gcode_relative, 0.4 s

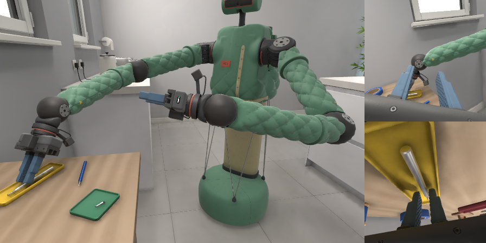R 1213 -134 26, 60 24 -76, -36 93 0, 15. L 943 80 229, 35 -93 12, -84 -37 -40, 40. Camera 1354 505 348, -77 -56 -31, -59 81 -1

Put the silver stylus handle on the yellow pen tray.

T1 G91 G1 X-39.0 Y-11.0 Z53.4 A-0.1 B-0.1 C-0.1 S14.7
T2 G91 G1 X0.0 Y0.2 Z0.0
